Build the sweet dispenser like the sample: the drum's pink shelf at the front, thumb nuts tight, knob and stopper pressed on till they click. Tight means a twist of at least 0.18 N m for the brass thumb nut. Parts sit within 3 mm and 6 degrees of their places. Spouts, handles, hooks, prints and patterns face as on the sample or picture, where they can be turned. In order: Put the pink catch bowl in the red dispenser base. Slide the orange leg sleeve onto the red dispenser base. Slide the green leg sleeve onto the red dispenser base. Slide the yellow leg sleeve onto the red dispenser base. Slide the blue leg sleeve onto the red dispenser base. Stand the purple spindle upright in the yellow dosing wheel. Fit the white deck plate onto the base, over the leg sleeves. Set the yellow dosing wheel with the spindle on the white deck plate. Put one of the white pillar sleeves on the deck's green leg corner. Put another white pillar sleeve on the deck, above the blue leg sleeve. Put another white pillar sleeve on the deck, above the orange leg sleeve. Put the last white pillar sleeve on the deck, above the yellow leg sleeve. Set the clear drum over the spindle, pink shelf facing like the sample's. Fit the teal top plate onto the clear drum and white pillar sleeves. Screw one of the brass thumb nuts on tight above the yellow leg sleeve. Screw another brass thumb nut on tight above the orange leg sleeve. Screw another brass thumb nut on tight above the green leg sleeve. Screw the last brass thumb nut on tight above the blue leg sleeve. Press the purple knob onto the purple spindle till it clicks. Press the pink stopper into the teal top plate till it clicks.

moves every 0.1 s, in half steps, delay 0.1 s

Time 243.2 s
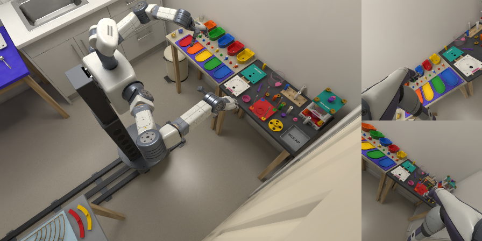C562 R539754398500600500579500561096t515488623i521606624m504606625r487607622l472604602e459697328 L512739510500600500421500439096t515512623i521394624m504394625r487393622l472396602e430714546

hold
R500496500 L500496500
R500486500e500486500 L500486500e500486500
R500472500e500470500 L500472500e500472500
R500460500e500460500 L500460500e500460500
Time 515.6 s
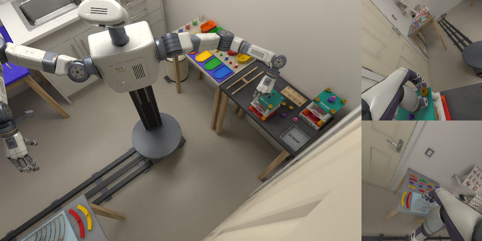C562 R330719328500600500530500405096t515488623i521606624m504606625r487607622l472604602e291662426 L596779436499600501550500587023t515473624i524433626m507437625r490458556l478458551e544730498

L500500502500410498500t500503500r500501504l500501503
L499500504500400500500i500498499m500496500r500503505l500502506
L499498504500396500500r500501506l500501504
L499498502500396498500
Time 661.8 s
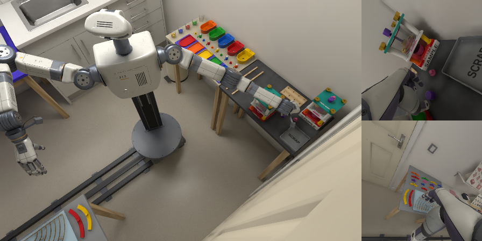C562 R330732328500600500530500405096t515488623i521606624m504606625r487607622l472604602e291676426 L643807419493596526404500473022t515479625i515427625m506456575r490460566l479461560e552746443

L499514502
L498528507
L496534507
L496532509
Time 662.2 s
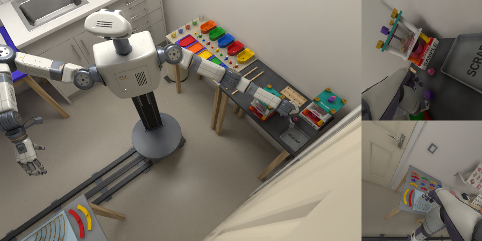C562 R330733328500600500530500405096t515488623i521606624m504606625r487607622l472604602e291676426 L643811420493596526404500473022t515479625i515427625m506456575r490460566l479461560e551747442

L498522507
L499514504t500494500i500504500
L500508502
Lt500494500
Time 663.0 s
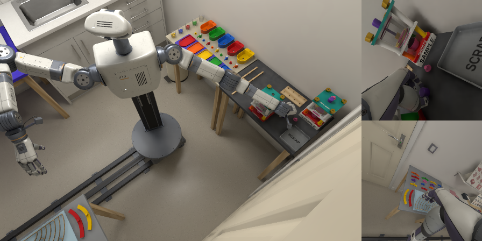C562 R330733328500600500530500405096t515488623i521606624m504606625r487607622l472604602e291676426 L642815421493596526404500474011t515470625i516432625m506456575r490460566l479461560e551748441

Lt500496498i500504499m500500499r500500499l500500499
R500490500e500490500 L500492500t501492498i501509498m500500497r500500497l500500497e500488498
R500474500e500474500 L500474500t501489497i502511497l501500497e500472498
R500458500e500460500 L500458500m500500497r500500497e500460502
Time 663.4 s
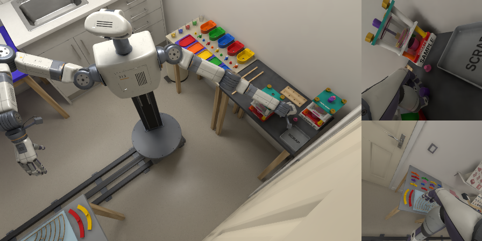C562 R330730328500600500530500405096t515488623i521606624m504606625r487607622l472604602e291674426 L643813421493596526404500473009t515469624i516434625m506456572r490460564l479461557e551745441

R498452500e500456500 L498452500m500500497r500500497l501499498e501458506
R498454500e500456500 L499452502m500500497r500500497l500500498e501458504
R500460500e500456500 L500460500m500500497r500500497l500500498e499456496
R502476500e500468500 L500476498m500500497r500500497l500500498e500466492
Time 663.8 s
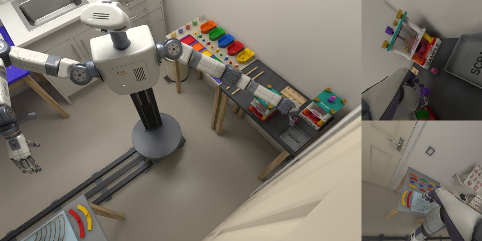C562 R330721328500600500530500405096t515488623i521606624m504606625r487607622l472604602e291664426 L642803422493596526404500473009t515469624i516434625m506456569r490460561l479460555e551736442

L500490498
R500500500 Lm500500497r500499497l500499498
hold
Lm500500497l500499498
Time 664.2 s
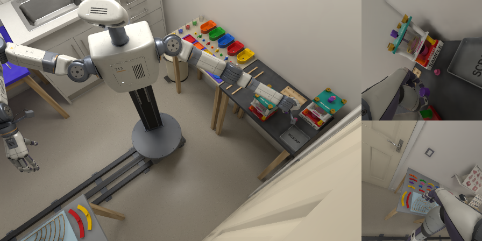C562 R330719328500600500530500405096t515488623i521606624m504606625r487607622l472604602e291662426 L642801421493596526404500474009t515469624i516434625m506456565r490459558l479460553e551734441

Lm500499498r499499499l500499499
L500494500
L500478500500502500500
L500456500500504500500r500498499
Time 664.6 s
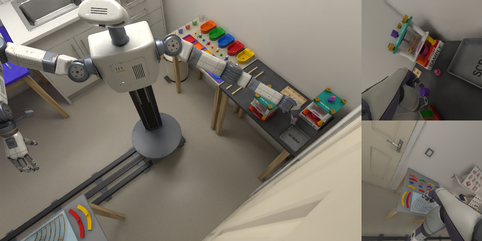C562 R330719328500600500530500405096t515488623i521606624m504606625r487607622l472604602e291662426 L642800421493596526404500474009t515469624i516434625m506455563r490459556l478459551e551734443

L500434502500504500500
L500418500500504502500
L498408500500506502500
L487408505500508500500
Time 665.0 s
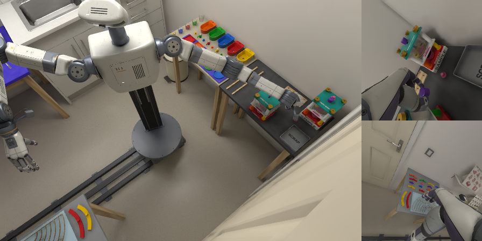C562 R330719328500600500530500405096t515488623i521606624m504606625r487607622l472604602e291662426 L642783421494596527403500478009t515469624i516434625m506455563r490457556l478459551e554731452

L463422516500510500500
L442442525500512502500
L435472527500514502500
L432492525500512502500e483504581
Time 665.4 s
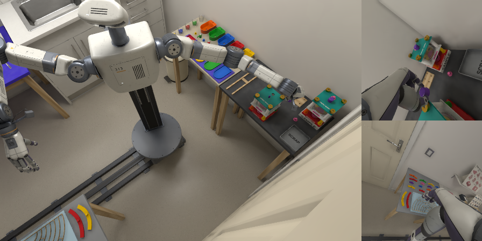C562 R330719328500600500530500405096t515488623i521606624m504606625r487607622l472604602e291663426 L634770425496596528401500485009t515469624i516434625m506455563r490457556l478459551e554726473

L432500525500512502500e470532567
L429502530499512502500
L436504531500510502500
L449508527500508502500
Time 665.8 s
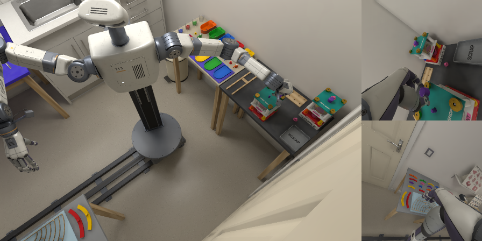C562 R330719327500600500530500405096t515488623i521606624m504606625r487607622l472604602e291662426 L619770431499596528400500495009t515469624i516434625m506455563r490457556l478459551e547733487

L471508516
L489506507500502500500
hold
hold
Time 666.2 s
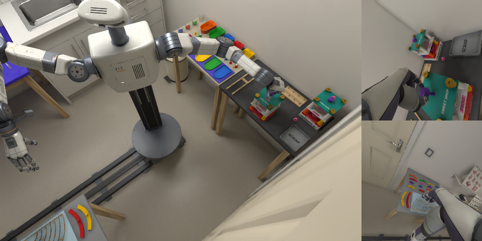C562 R330719328500600500530500405096t515488623i521606624m504606625r487607622l472604602e291662426 L613771434500596528400500498009t515469624i516434625m506455563r490457556l478459551e545736490

hold
L498502500
L495506497500500502500
L495510497
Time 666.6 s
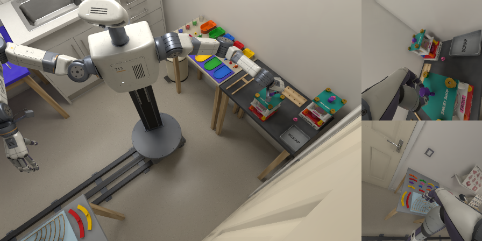C562 R330719328500600500530500405096t515488623i521606624m504606625r487607622l472604602e291662426 L613771434499596528400500498009t515469624i516434625m506455563r490457556l478459551e545736490

L498510499
L498512500
L500512500
L500512500
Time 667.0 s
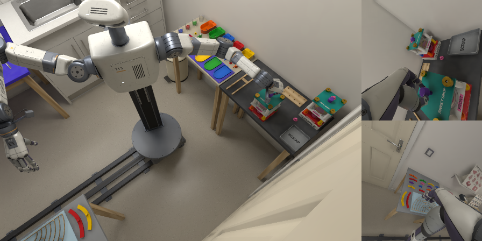C562 R330719328500600500530500405096t515488623i521606624m504606625r487607622l472604602e291662426 L612774434499596528400499498009t515469624i516434625m506455563r490457556l478459551e544737490

L500510500
L500510500
hold
L500502500
